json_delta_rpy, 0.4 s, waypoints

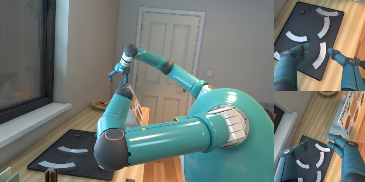R 580 -240 337, 43 -34 -84, -79 -59 -17, 41, tips 0 -30 145, 12 29 147, -12 28 146. L 470 58 155, 37 -43 -82, -85 -51 -12, 44, tips 0 31 146, 12 -30 146, -12 -30 146. Base. Camera 144 830 496, 27 -95 -17, -95 -29 10

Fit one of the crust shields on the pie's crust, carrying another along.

{"right": {"position": {"x": 0.0, "y": 0.1, "z": 0.0}, "thumb": {"thumb_x": 0.0, "thumb_y": 0.8, "thumb_z": -0.5}, "index": {"index_x": 0.0, "index_y": 0.5, "index_z": -0.4}, "middle": {"middle_x": 0.0, "middle_y": 0.3, "middle_z": 0.1}}, "left": {"position": {"x": -2.4, "y": -11.3, "z": -95.5}, "rotation": {"roll": 1.5, "pitch": -1.1, "yaw": -17.3}, "thumb": {"thumb_x": 0.0, "thumb_y": 0.3, "thumb_z": 0.1}, "index": {"index_x": 0.0, "index_y": -0.3, "index_z": 0.1}, "middle": {"middle_x": 0.0, "middle_y": -0.3, "middle_z": 0.1}}, "base": {"forward": 0.0, "left": 0.2, "turn_left": 0.0}}
